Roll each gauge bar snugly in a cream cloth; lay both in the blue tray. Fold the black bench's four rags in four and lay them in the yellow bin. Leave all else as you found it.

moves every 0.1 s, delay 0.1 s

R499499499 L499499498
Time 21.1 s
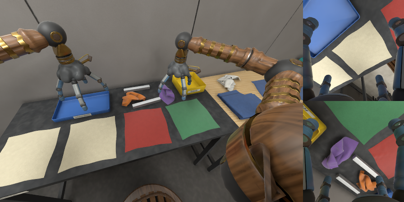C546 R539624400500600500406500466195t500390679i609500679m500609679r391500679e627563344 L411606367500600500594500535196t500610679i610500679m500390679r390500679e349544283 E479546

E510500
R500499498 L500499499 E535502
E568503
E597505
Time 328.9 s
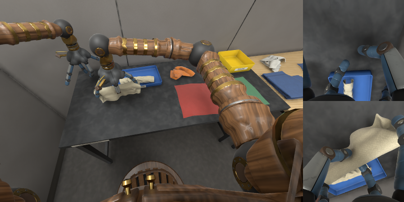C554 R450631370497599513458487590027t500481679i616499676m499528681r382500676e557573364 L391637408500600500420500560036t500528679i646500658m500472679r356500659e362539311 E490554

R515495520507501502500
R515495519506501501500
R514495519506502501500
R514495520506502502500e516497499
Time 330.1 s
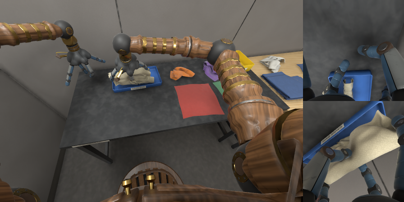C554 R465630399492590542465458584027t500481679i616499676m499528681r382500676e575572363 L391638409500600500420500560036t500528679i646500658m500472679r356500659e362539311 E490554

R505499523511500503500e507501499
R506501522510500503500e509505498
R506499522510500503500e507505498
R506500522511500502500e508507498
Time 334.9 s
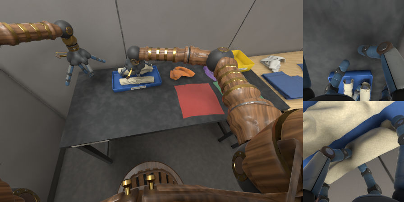C554 R469650433489583555466445576027t500481679i616498676m498527680r382500676e576579362 L391638408500600500420500560036t500528679i646500658m500472679r356500659e362539311 E490554

R502498498499500500500
hold
hold
hold
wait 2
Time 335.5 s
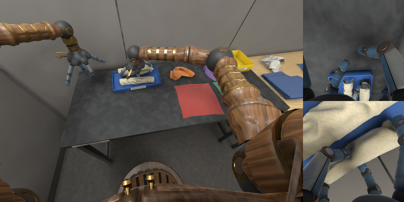C554 R470650432489584554466446577027t500481679i616498676m498527680r382500676e576580362 L391638408500600500420500560036t500528679i646500658m500472679r356500659e362539311 E490554

R501498498498500500500
R501499498497500500500
R501499498496500499500
R501499498494500499500
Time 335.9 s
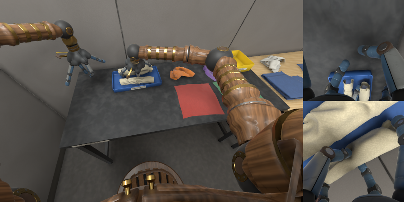C554 R470651432490585551466449579026t500481679i616498676m498527680r382500676e576580362 L391638408500600500420500560036t500528679i646500658m500472679r356500659e362539311 E490554

R501499498493500499500
R501500497492500498500
R501500498492500498500
R501500498492500499500
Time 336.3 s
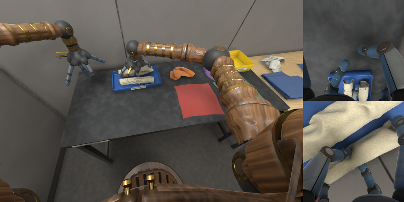C554 R470652431492591541464459584026t500481679i616498676m498527680r382500676e573579362 L391638408500600500420500560036t500528679i646500658m500472679r356500659e362539311 E490554

R502500498492500499500
R502500497493500498500e486498502
R501500498493500498500
R501499499492500499500
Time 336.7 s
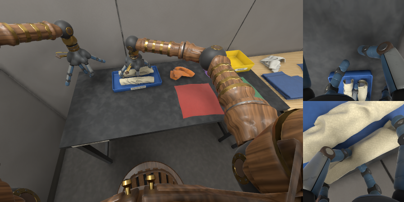C554 R470653430494595530463471588026t500481679i616498676m498527681r382500676e568579363 L391638408500600500420500560036t500528679i646500658m500472679r356500659e362539311 E490554

R501500499492501499500
R501500498492501499500
R501500498492500498500
R501500499493500498500
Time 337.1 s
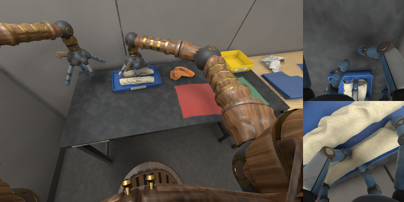C554 R470654430496598517464483592026t500481679i616498676m498527681r382500676e563579363 L391638408500600500420500560036t500528679i646500658m500472679r356500659e362539311 E490554

R501500499493500498500
R501500499493500499500
R501500499494500499500
R501500498495500499500e483498500
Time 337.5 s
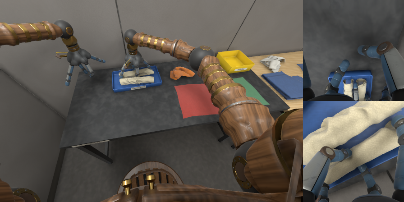C554 R470655430499600506463494593026t500481679i616498676m498527681r382500676e557580363 L391638408500600500420500560036t500528679i646500658m500472679r356500659e362539311 E490554

R501499498496500499500
hold
R501498499499500500500
hold
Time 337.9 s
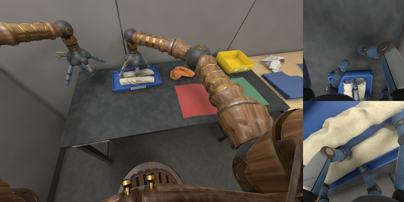C554 R470656429500600501463499593026t500481679i616499676m498527681r382500676e553579364 L391638408500600500420500560036t500528679i646500658m500472679r356500659e362539311 E490554

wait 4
R501499499t500524485i503501499m502462476r500501500
Rt500509492i514501493m502478487r488500494
Rt500492498i518502490m502498496r483500490
Rt500487500i522501486m502505498r480500487
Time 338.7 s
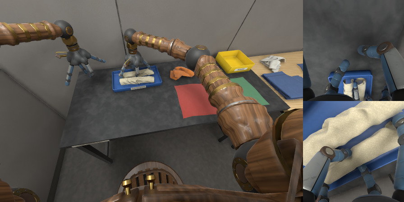C554 R470656429500600500463500593027t500481679i620499675m498527681r379500675e552579363 L391638408500600500420500560036t500528679i646500658m500472679r356500659e362539311 E490554

Rt500487501i521501484m502508500r484500489
Rt500492501i512500491m501509501r488500490
Rt500498500i506500495m500503501
Rt500501500
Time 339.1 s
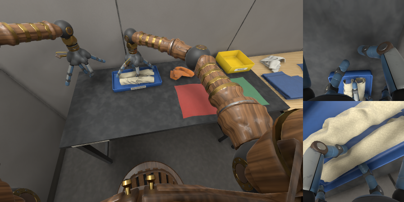C554 R470656429500600500463500593046t500466679i645500658m500532678r357500660e552579364 L391638408500600500420500560036t500528679i646500658m500472679r356500659e362539311 E490554

hold
Rr499500500
hold
hold
